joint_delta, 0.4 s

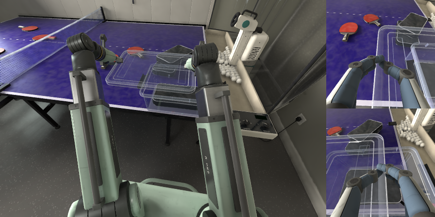R joints -17 125 58 -13 -77 105, 610 -52 974, 77 1 -64, 0 -100 -2, 0, tips 0 -3 143, 12 0 143, -12 17 146. L joints 24 124 80 19 -77 70, 617 337 975, 76 -1 -64, -1 -100 1, 0, tips 0 3 143, 12 0 143, -12 -17 147. Torso joints 346. Camera 38 12 1314, 66 10 -75, 15 -99 0

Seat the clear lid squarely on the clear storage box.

R664510481623505366500t500526482i500485490m500475488 L346518470381513633500t500474482i500515491m500526487
